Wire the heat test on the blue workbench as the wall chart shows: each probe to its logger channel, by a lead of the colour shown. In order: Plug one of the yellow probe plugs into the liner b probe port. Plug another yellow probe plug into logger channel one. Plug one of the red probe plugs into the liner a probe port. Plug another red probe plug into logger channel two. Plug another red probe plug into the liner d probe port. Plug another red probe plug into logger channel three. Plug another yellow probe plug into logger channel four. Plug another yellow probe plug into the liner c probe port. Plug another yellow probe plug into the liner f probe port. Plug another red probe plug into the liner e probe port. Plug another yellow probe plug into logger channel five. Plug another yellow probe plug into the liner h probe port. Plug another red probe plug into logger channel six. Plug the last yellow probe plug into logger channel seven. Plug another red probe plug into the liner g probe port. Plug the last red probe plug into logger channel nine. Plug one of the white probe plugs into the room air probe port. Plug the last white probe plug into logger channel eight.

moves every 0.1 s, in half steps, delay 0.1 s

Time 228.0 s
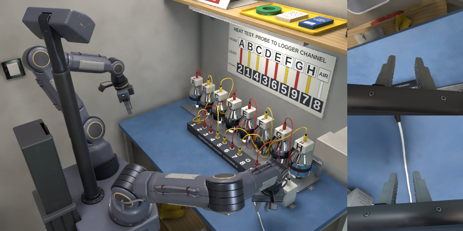C532 R568747460493600506400493498025e523656404 L438693572517598502488500599032e366608531

R504466405412480487500e516476566
R515450426428486482500e511478555
R518448449444488481500e507484544
R515458466462492486500
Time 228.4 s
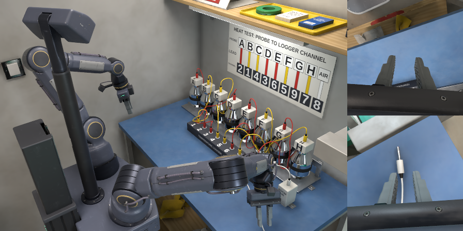C532 R568742441503586448401496487025e527651417 L438693572517598502488500599032e366608531

R507476483479496494500
hold
hold
hold
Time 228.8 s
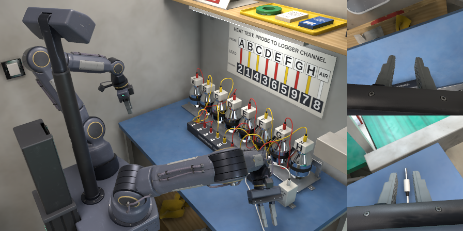C532 R570736437511574434401500484025e527650421 L438693572517598502488500599032e366608531

hold
R498508501
R498520501
R499534502499500498500
R499542502
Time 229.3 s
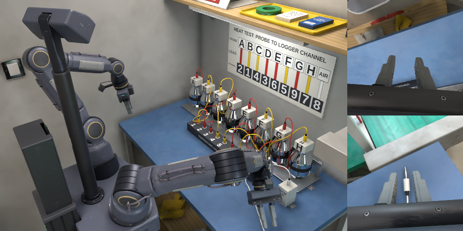C532 R570739437510574434401499484025e528651422 L437693572517598502488500599032e366608531

R499548502
R500546500e515536502
R498538501502500499500
R498530501
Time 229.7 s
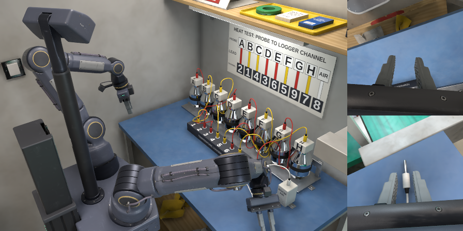C532 R570748437511574434401500484025e531657423 L438693572517598502488500599032e366608531

R498520501
R498512501
hold
R500500500
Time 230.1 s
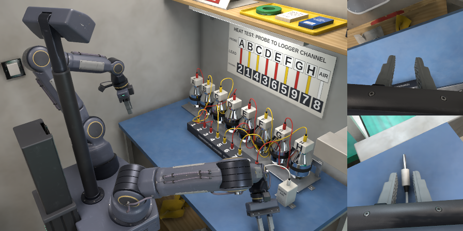C532 R570754437511574434401500484025e532661424 L438693572517598502488500599032e366607531

R498500501500500500475
hold
hold
hold
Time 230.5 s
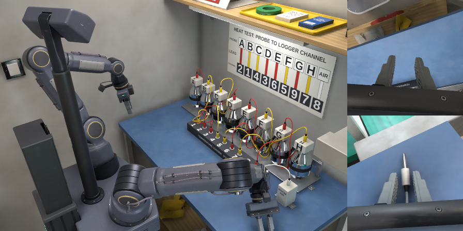C532 R570754437511574434401500484025e532661424 L438693572517598502488500599032e366607531

hold
hold
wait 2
R499486498
R498470501502502499500
